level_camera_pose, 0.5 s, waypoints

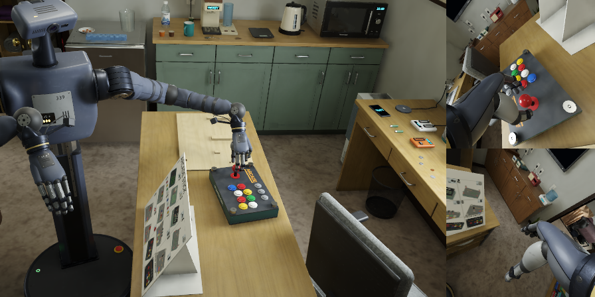R -400 778 884, 0 100 0, 63 0 -77, 96, tips 15 -12 123, 21 106 124, 4 106 125, -13 107 122, -28 104 102. L 125 1017 1414, 0 100 0, -25 0 97, 48, tips 20 -16 124, 24 -79 125, 6 -79 125, -10 -42 59, -22 -41 54. Base. Camera 1130, 4 55 83, 100 -7 0
R400695471500600500563500423096t500500500i500500500m500500500r500500500l500500500 L531754603500600500475500597048t500500500i500500500m500500500r500500500l500500500 B500500500

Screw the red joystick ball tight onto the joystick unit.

L519755619500600500472500596051t495501500m500499500r500501506l500501504
